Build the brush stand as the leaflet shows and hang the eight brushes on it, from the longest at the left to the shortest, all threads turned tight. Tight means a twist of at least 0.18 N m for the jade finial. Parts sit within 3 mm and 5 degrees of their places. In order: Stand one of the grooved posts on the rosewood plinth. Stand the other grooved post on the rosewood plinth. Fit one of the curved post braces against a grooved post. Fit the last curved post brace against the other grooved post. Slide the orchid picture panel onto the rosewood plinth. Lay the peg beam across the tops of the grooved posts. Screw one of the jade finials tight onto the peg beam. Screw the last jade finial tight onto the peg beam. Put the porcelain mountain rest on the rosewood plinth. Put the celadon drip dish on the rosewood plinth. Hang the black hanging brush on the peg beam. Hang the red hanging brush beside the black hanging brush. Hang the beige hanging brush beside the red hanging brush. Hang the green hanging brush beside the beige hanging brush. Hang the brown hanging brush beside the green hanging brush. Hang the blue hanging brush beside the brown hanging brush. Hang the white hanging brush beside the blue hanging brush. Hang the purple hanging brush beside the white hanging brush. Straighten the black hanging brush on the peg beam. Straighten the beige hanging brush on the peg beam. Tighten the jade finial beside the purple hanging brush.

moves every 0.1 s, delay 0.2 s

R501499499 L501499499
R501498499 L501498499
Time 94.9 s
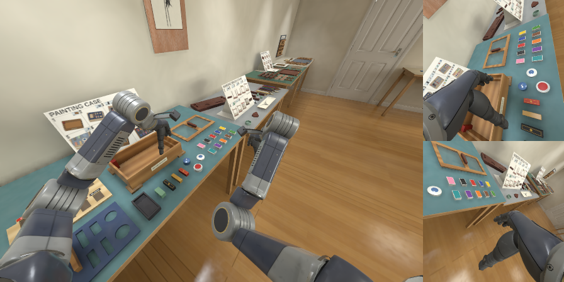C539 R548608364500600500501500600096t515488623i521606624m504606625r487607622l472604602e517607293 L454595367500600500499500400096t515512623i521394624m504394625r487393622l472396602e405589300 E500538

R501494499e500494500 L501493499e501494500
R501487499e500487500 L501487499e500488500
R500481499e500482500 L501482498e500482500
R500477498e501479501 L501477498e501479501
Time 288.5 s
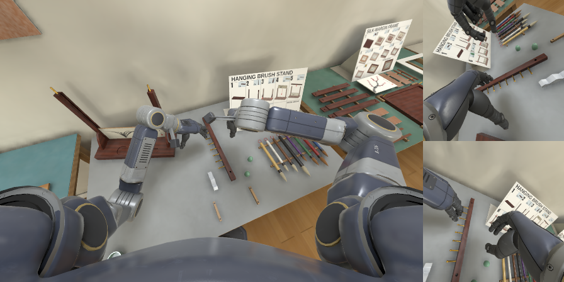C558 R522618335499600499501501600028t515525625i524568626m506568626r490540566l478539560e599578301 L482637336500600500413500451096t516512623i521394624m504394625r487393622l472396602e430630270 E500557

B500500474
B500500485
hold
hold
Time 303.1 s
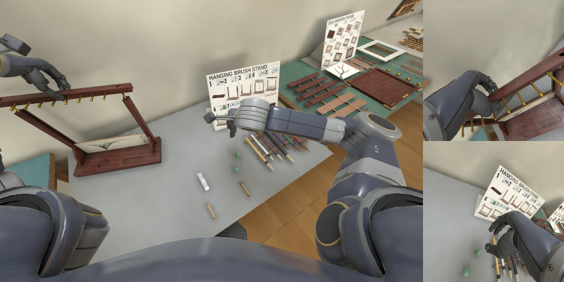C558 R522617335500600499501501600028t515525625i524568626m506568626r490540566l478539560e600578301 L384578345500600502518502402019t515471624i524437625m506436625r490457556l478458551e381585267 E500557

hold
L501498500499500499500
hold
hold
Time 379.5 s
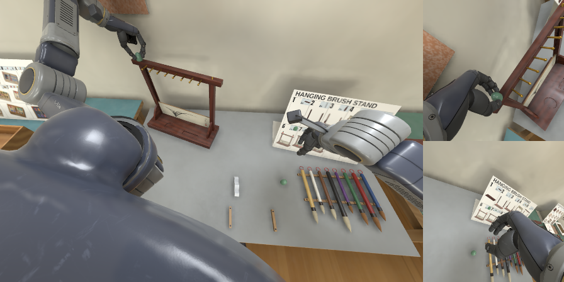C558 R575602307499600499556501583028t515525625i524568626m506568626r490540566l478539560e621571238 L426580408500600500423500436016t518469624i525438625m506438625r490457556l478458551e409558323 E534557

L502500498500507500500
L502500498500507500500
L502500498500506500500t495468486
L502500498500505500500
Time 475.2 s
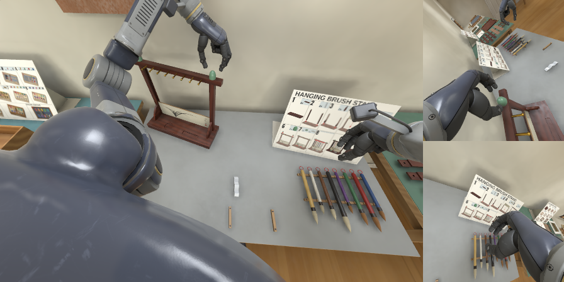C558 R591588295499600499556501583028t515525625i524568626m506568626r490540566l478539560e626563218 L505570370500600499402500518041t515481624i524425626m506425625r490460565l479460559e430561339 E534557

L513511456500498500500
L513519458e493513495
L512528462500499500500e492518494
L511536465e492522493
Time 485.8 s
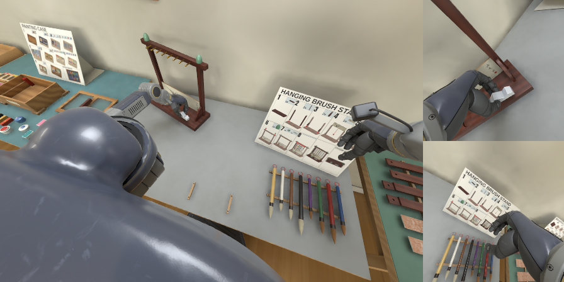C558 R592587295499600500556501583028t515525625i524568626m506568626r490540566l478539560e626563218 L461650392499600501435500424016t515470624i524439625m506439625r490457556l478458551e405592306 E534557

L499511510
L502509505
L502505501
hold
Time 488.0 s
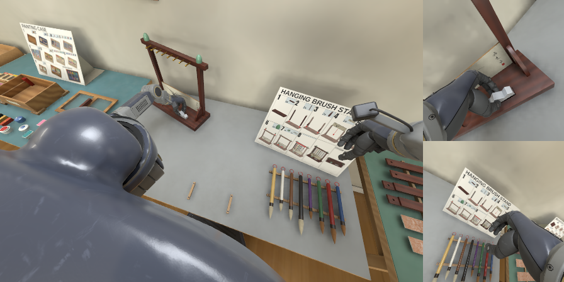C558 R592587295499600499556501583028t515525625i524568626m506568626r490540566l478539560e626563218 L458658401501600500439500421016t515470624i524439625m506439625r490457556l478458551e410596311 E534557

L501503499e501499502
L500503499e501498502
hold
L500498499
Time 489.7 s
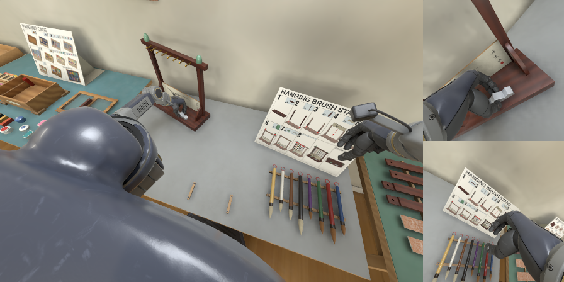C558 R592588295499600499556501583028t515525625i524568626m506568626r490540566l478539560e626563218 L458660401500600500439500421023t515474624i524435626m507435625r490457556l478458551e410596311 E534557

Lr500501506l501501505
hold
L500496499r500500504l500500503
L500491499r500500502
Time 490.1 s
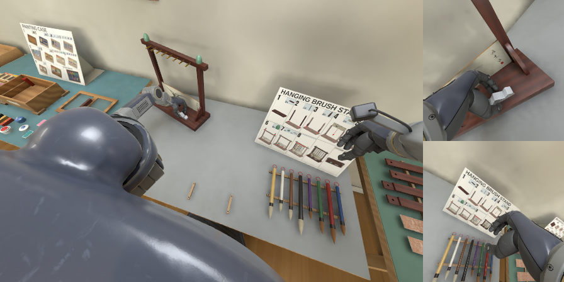C558 R592588295499600499556501583028t515525625i524568626m506568626r490540566l478539560e626563218 L458660401500600500439500421032t515477624i524430626m507430625r490460562l479461557e410596311 E534557

L499484497t500507500i499493500m500492500r500500502l500500502
L497478495t500516500i499484500m500484500
L494473492500498500500t500519500i500482500m500482500
L489469486500494500500t500513500
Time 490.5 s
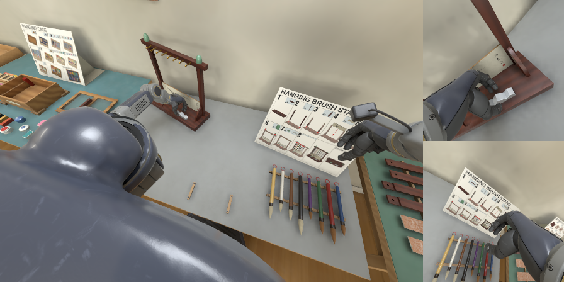C558 R591588295499600499556501583028t515525625i524568626m506568626r490540566l478539560e626563218 L457654400500600500439500421047t515484624i523422626m507422626r490460566l478461560e408594310 E534557

L484467480500491500500
L478469474500487500500e479485473
L475470471500484500500
L473471469499482500500
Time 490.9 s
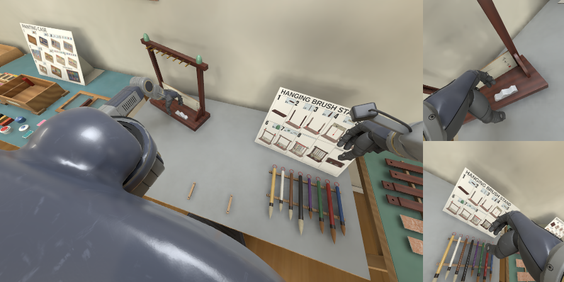C558 R591588295499600499556501583028t515525625i524568626m506568626r490540566l478539560e626563218 L451642394500600500448501415071t515497624i524410626m507410625r490459566l478461560e403590304 E534557

L481474476500486500500e496509473
L492482488502492500500e521551486
L492494491500494500500e542574494
L489502490497494500500e535552497
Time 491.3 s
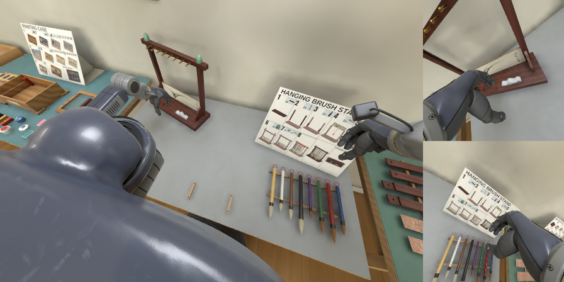C558 R592587296499600500556501583028t515525625i524568626m506568626r490540566l478539560e626563218 L442630384500600502469502405072t515497624i524410626m507410625r490459566l478461560e400596289 E534557

L491501490498495500500e517522497
L494498491499496500500e507509497
L494497492500497500500e506507497
L494496493500497500500e506506497
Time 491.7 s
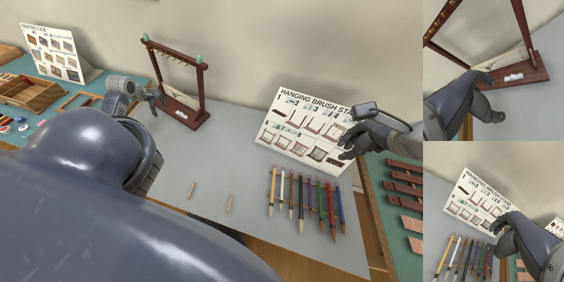C558 R592587295499600499556501583028t515525625i524568626m506568626r490540566l478539560e626563218 L438630380501600500477501403072t515497624i524410626m507410625r490459566l478461560e409609287 E534557

L495496493500496500500e505505497
L493497491500495500500e508509496
L485499483500490500500e525525493
L477502474500484500500e542536490
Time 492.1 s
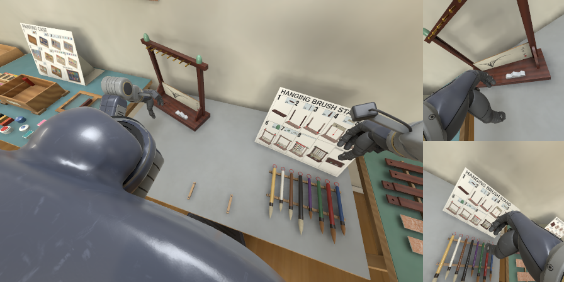C558 R592588295499600499556501583028t515525625i524568626m506568626r490540566l478539560e626563218 L435628376501600500484501401072t515497624i524410626m507410625r490459566l478461560e412614284 E534557

L473506468500481500500e548535489
L472510467499481501500e548528489
L472513468499481501500e545522490
L472515469499481500500e543517491
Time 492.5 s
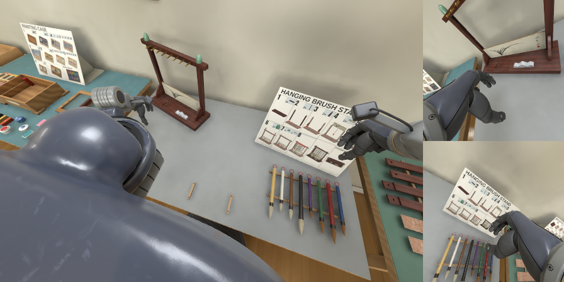C558 R592587296499600500556501583028t515525625i524568626m506568626r490540566l478539560e626563218 L425630366501600501506501400072t515497624i524410626m507410625r490459566l478461560e427625280 E534557

L472517469499481500500e542514493
L473518468499482501500e540510494
L472519468500482501500e536507495
L472519469500481500500e531504496
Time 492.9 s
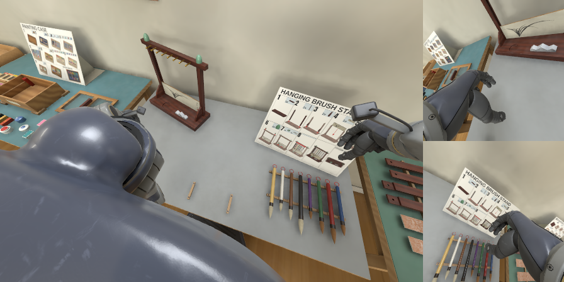C558 R592587296499600499556501583028t515525625i524568626m506568626r490540566l478539560e626563218 L413637353501600501535500406072t515497624i524410626m507410625r490459566l478461560e446634276 E534557

L472518469499481500500e525502496
L472517469499481501500e520501497
L472516469500481501500e515501497
L472514469500481500500e511500497
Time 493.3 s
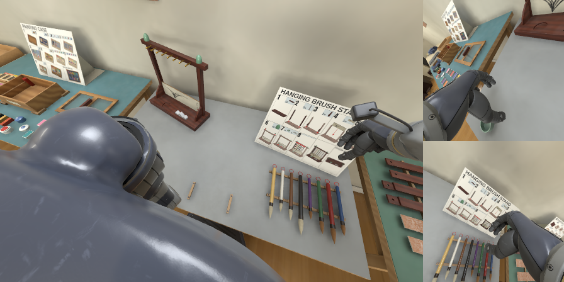C558 R592587296499600500556501583028t515525625i524568626m506568626r490540566l478539560e626563218 L399646338500600500563500422072t515497624i524410626m507410625r490459566l478461560e462636273 E534557

L473513470500482500500e507499498
L475513472499483500500
L478511475500485500500
L483508481500489501500
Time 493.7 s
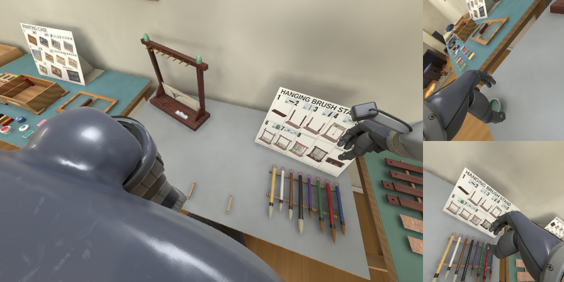C558 R592588296499600500556501583028t515525625i524568626m506568626r490540566l478539560e626563218 L388652327501600501580500439072t515497624i524410626m507410625r490459566l478461560e465636273 E534557

L490504489500494501500
L497501497500498500500
hold
hold
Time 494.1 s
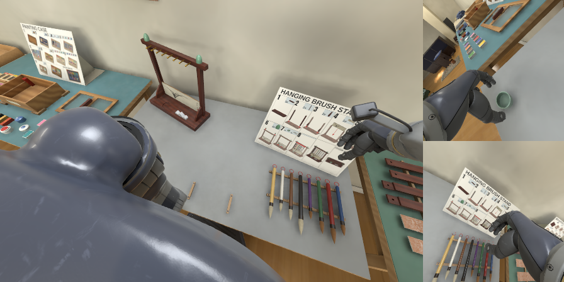C558 R592588296499600500556501583028t515525625i524568626m506568626r490540566l478539560e626563218 L382655320500600501587500451072t515497624i524410626m507410625r490459566l478461560e466636273 E534557

hold
hold
hold
L499500500
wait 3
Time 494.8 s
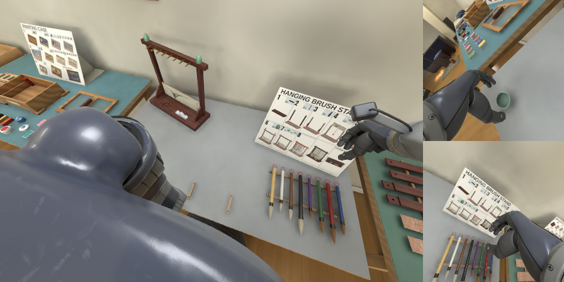C558 R592588296499600500556501583028t515525625i524568626m506568626r490540566l478539560e626563218 L382655320500600500587500451072t515497624i524410626m507410625r490459566l478461560e465636273 E534557

L499507498
L499514498500499501500t500495500i500503500m500504500
L499518498i500504500
L499519499
L499518499t500496500i500501500
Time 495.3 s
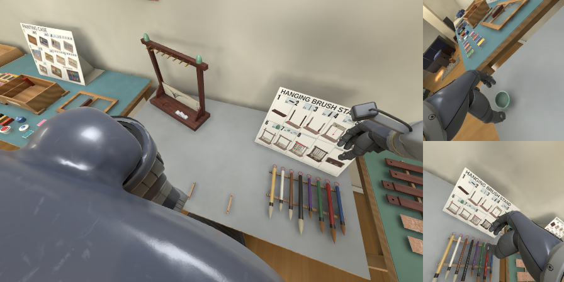C558 R592588296499600500556501583028t515525625i524568626m506568626r490540566l478539560e626563218 L382658320500600500588500452070t515496624i524411626m507411625r490459566l478461560e467636272 E534557

L500515499t500492500i500502500m500504499r500500498l501500498
L500510498t499500500i500501500m500501500r500501500l501500500
L499506499t500503500r500500501
L499503499t500504500r500500501l500500501
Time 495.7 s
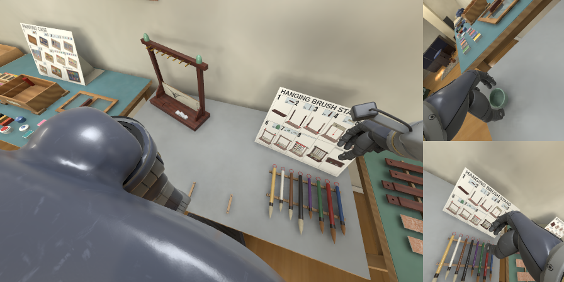C558 R592588296499600500556501583028t515525625i524568626m506568626r490540566l478539560e626563218 L382666320500600500588500452057t515488624i524414626m507416625r490460565l479461559e469636270 E534557

Lt500495500i500504500m500504500
Lt500495500m500505500
Lt500495500i500504500m500505500
Lt500496500i500505500m500505500
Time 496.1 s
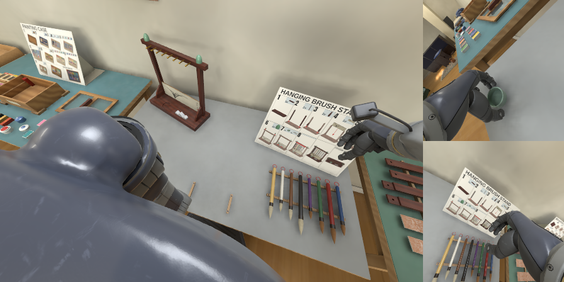C558 R592588296499600500556501583028t515525625i524568626m506568626r490540566l478539560e626563218 L382667320499600500588501452059t515490624i524416626m507416625r490460566l479461560e470636270 E534557

Lt500496500i500505500m500505500
Lt500496500i500505500m500505500
Lt500501500i500506500m500501500
Lt500499500i500501500m500501500
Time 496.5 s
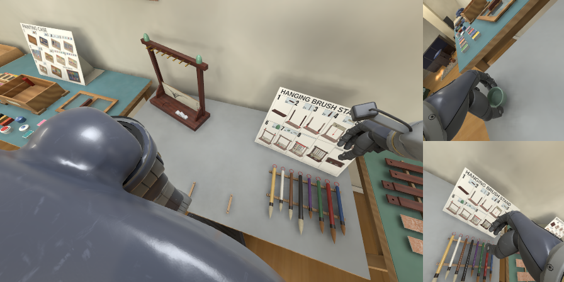C558 R592588296499600500556501583028t515525625i524568626m506568626r490540566l478539560e626563218 L382667320499600500588501452046t515484624i524422626m507423626r490460566l479461560e470636270 E534557

Lt500493499i499502499m500503499r500500499l500500499
Lt501487498i499503499m500505498r500500497l500500497
Li499505499l501500497
L499499500t501488499i500506500m500506499r500500497
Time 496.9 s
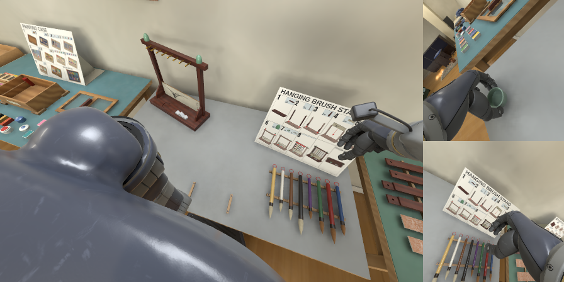C558 R592588296499600500556501583028t515525625i524568626m506568626r490540566l478539560e626563218 L382667320499600500588501452045t515485624i524424626m506424625r490460566l479461560e470636270 E534557

L499494500i500507499r500500497l501499498
L500487499l500500498
L500479499i499506499r500500497l500500498
L500473499l500500498
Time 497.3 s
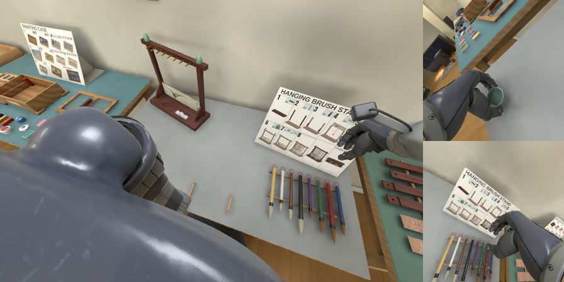C558 R592588296499600500556501583028t515525625i524568626m506568626r490540566l478539560e626563218 L382666320499600500588501452044t515483624i524424625m507425625r490460562l479460556e469636270 E534557

L500472499t501488498r500499497l500499498
L499476500
L499486500r500499498l500499498
hold
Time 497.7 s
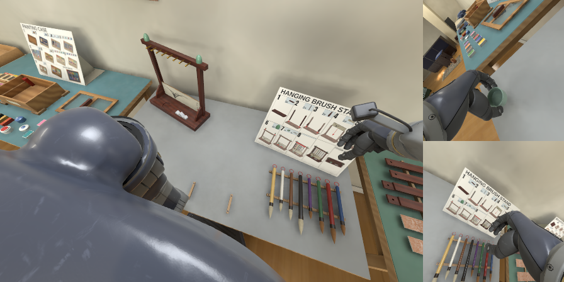C558 R592588296499600500556501583028t515525625i524568626m506568626r490540566l478539560e626563218 L382655320499600500588501452044t515483624i524424625m507425625r490459558l479460553e465636273 E534557

hold
L500500499r499499499l500499499
L500500501499501500500
L499499511499504500500
L499498523500508500500r500499499
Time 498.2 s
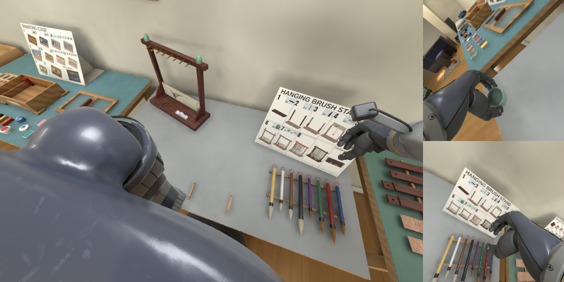C558 R592588296499600500556501583028t515525625i524568626m506568626r490540566l478539560e626563218 L382652320499600500588501452044t515483624i524424625m507425625r490459557l478459551e465636273 E534557

L503499534500512500500
L508499542500515500500
L514499547500516500500
L519499548500515499500
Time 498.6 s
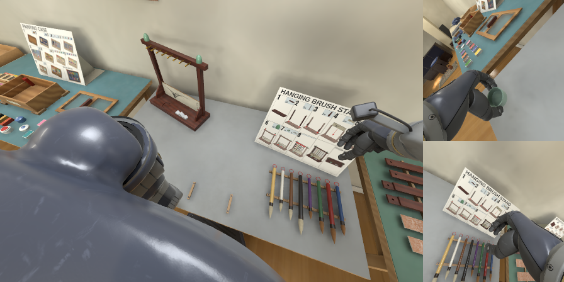C558 R592588296499600500556501583028t515525625i524568626m506568626r490540566l478539560e626563218 L382652329499600499582500442044t515483624i524424625m507425625r490458556l478458551e460636276 E534557

L522499548501514499500
L523498548501513500500
L523499548500512500500
L524499547500512500500
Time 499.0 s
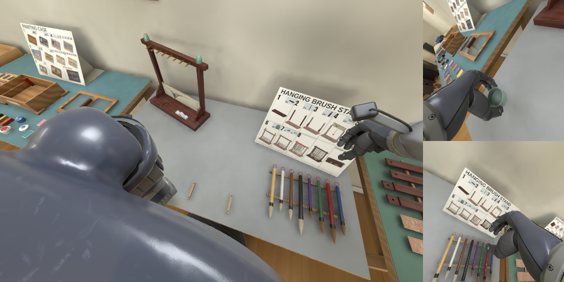C558 R592588296499600500556501583028t515525625i524568626m506568626r490540566l478539560e626563218 L390652351500600499566499425044t515483624i524424625m507425625r490457556l478458551e455635282 E534557

L524499547501513500500
L525499547501513500500
L526499547500513500500
L526499546500514499500
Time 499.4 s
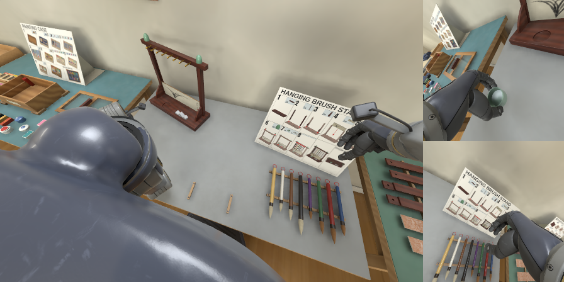C558 R592588296499600500556501583028t515525625i524568626m506568626r490540566l478539560e626563218 L401652372500600499551499414044t515483624i524424625m507425625r490457556l478458551e450633290 E534557

L525499546501514499500
L525498546501514500500
L526498546501514500500
L526499545501514500500
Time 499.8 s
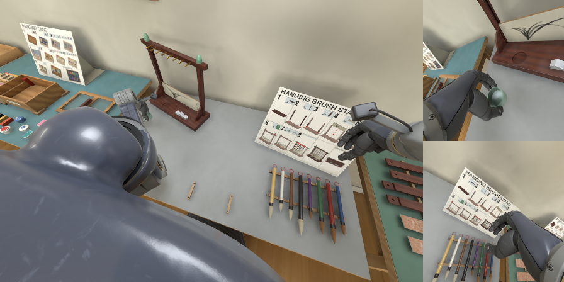C558 R592588295499600500556501583028t515525625i524568626m506568626r490540566l478539560e626563218 L413652393500600498532498405044t515483624i524424625m507425625r490457556l478458551e446628301 E534557

L524501542501512500500
L521503537501510500500
L516506528501508500500
L512509520501505500500
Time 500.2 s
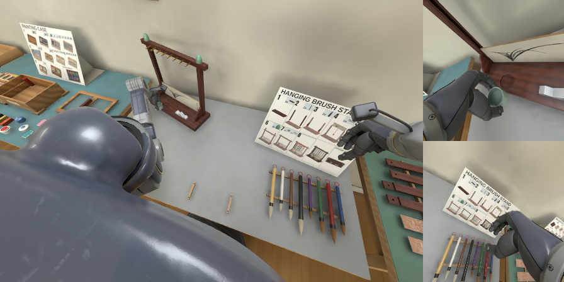C558 R592587295499600500556501583028t515525625i524568626m506568626r490540566l478539560e626563218 L424652412500600498512498401044t515483624i524424625m507425625r490457556l478458551e444620315 E534557

L508511512
L505509505
L502505501
hold
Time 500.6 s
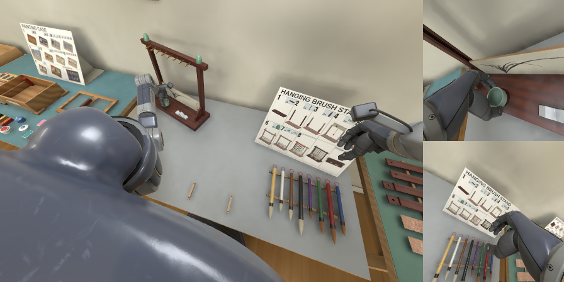C558 R591587295499600500556501583028t515525625i524568626m506568626r490540566l478539560e626563218 L430656422500600498504498400044t515483624i524424625m507425625r490457556l478458551e445614322 E534557

hold
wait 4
L500498498
hold
hold
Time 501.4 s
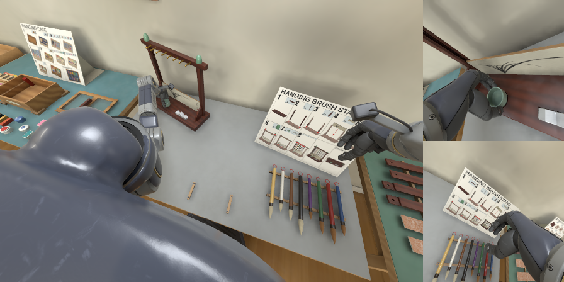C558 R591587295499600499556501583028t515525625i524568626m506568626r490540566l478539560e626563218 L431658423500600499504499400044t515483624i524424625m507425625r490457556l478458551e445614322 E534557

hold
L500500499
L500501500
L500502500
L500503500501501499500
L500503499
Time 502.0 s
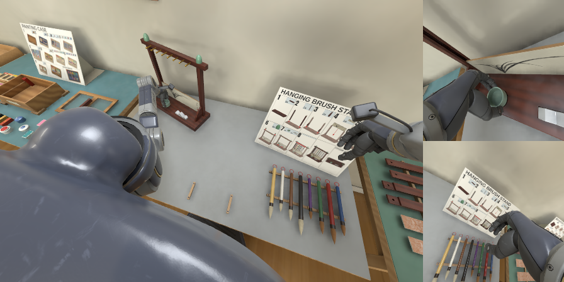C558 R591587295499600499556501583028t515525625i524568626m506568626r490540566l478539560e626563218 L431658423500600499504499400044t515483624i524424625m507425625r490457556l478458551e445614322 E534557

L499503498
L500503499
L500503499
L501503499
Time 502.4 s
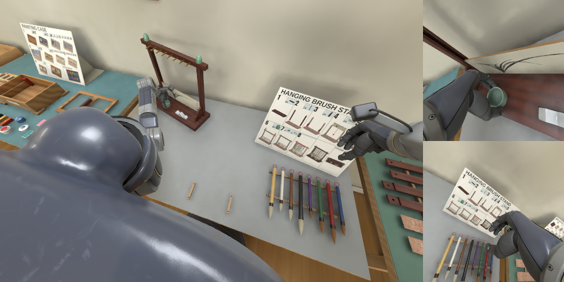C558 R591587295499600499556501583028t515525625i524568626m506568626r490540566l478539560e626563218 L431660423501600499503499400043t515483624i524424625m507425625r490457556l478458551e445614322 E534557

L500499499
hold
hold
hold
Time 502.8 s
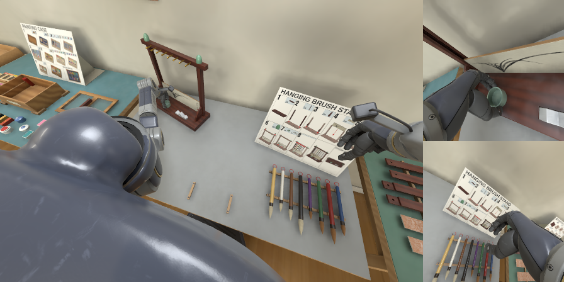C558 R591587295499600500556501583028t515525625i524568626m506568626r490540566l478539560e626563218 L431661424501600499503499400043t515483624i524424625m507425626r490457556l478458551e445614322 E534557

hold
hold
L501498498t500490499i500505500
Lt500496500i500502500m500502500
Lt500501500i500499500m500499500
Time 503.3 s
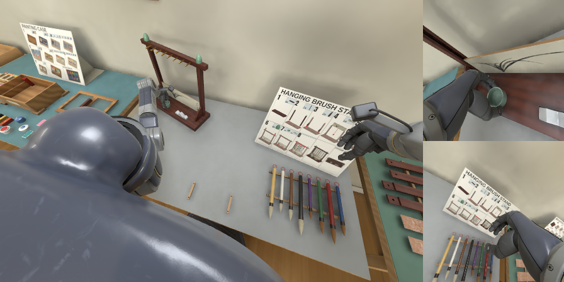C558 R591587295499600499556501583028t515525625i524568626m506568626r490540566l478539560e626563218 L431661423501600499503499400044t515483624i524424625m507425626r490457556l478458551e445614322 E534557

Lt500502500i500498500m500498500
Lt500503500i500497500m500497500
Lt500504500i500496500m500496500
L500499499t500505500i500495500m500494500r500500503l500501503
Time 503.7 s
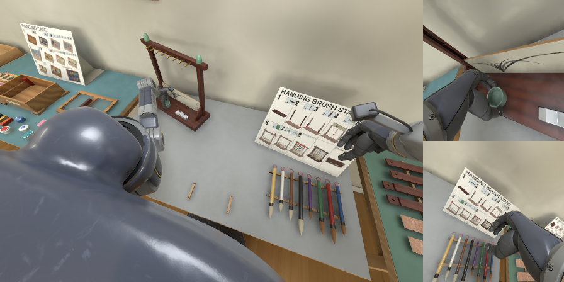C558 R591587295499600499556501583028t515525625i524568626m506568626r490540566l478539560e626563218 L431661423501600499503499400047t515485624i524422626m507423626r490457556l478458551e445614322 E534557

Lr500501503
Lr500502507l501502506
Lr500501504l500501503
Rt500502500i500497500m500498500 Lt500502500i500498500m500498500r500500504l500500503
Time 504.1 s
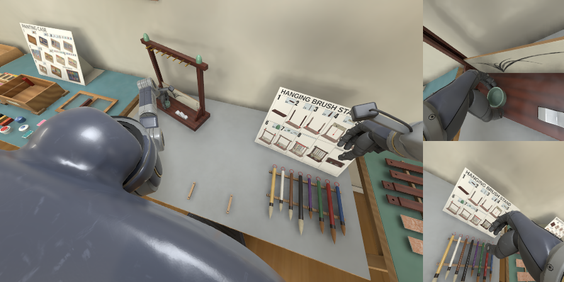C558 R591587295499600499556501583028t515525625i524568626m506568626r490540566l478539560e626563218 L431661423501600499503499400057t515489624i524417626m507417626r490458558l478459553e445614322 E534557

R501504497500496500500t500506499i500497499m500497499l501500499 L500496499r500500502l500500502
R501510496501492500500t500502500i500498500m500498500l501500500 L500492499r500500502
R502516494501488500500 L500487498r500500502
R503519493501484500500 L500483498l501500501
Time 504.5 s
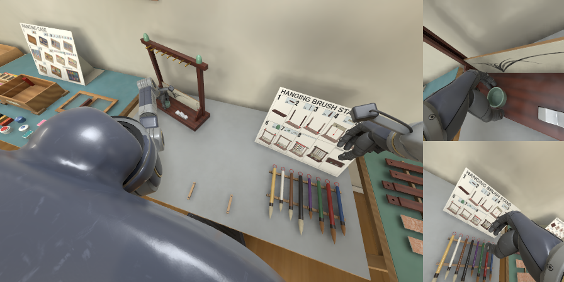C558 R592588295499600499554501584023t515528625i524566625m506566625r490540566l479539560e626564217 L431660423501600499503499400061t515491624i524415626m507415626r490459564l478460557e445614322 E534557

R503521493501483501500 L499481497r500501501
R503522493501482501500 L497479496r500501501
R503523493502481500500e490526472 L496480495l500501501
R503523493502482500500e489523473 L497482495
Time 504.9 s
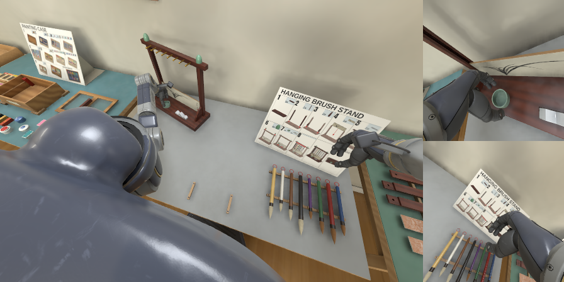C558 R593598293499600500531500595022t515528625i524566626m506566626r490540566l479539560e624578204 L430653423501600499503499400062t515492624i524415626m507415626r490460566l479460559e444614322 E534557

R503522493501482500500 L498489496
R504522493501482501500
R504523493501481501500 L500499499
R503523493501481500500
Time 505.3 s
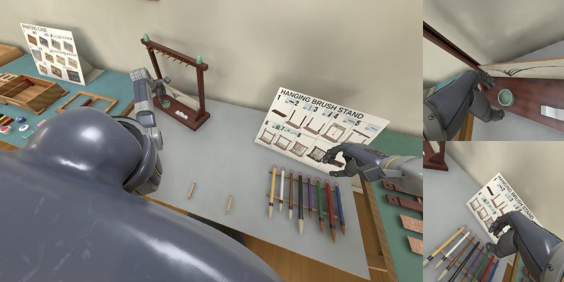C558 R594607291498600502507498600022t515528625i524566626m506566626r490540566l479539560e620585196 L429647422501600500503500400062t515492624i524415626m507415626r490460566l478461560e444614322 E534557

R502522493502482500500
R503522493502482500500
R503523493501481500500
R503523493501481500500e495507498
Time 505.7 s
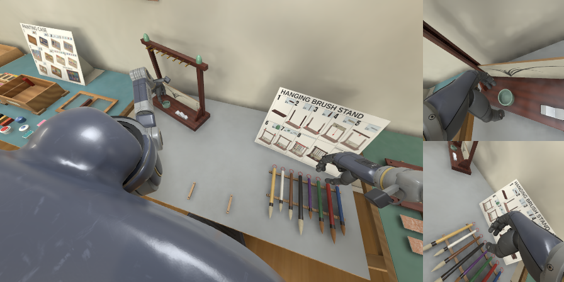C558 R595617288497600503479496598022t515528625i524566626m506566626r490540566l479539560e614593189 L429647421501600499503499400062t515492624i524415626m507415626r490460566l478461560e444613322 E534557

R503523493501481500500
R503522493501482500500
R503522493501482500500
R503523493501481500500
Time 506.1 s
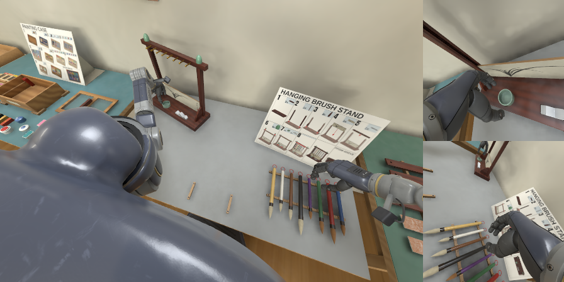C558 R596627286496600504453495588022t515528625i524566626m506566626r490540566l479539560e611598188 L429647421501600499503499400062t515492624i524415626m507415626r490460566l478461560e444613322 E534557

R503523494501481500500
R503522494501482500500
R503522493501482500500
R503523493501481500500e504501511
